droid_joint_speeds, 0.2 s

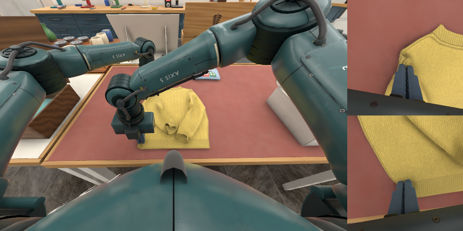R joints 110 -8 -108 98 -71 66 -85, 314 116 15, -1 2 -100, 6 -100 -2, 2. L joints 94 18 -100 65 -83 84 -143, 575 108 16, 1 1 -100, -15 -99 -1, 2. Torso joints 256. Base. Head 0 49. Camera 107 0 381, 66 0 -75, 0 -100 0

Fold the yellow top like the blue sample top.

[0.04, 0.17, 0.05, 0.19, -0.06, -0.11, 0.07, 0.97, 0.08, -0.18, -0.06, -0.12, -0.04, 0.15, 0.13, 0.97, 0.001, 0.000, 0.000, 0.00, 0.00, 0.00]
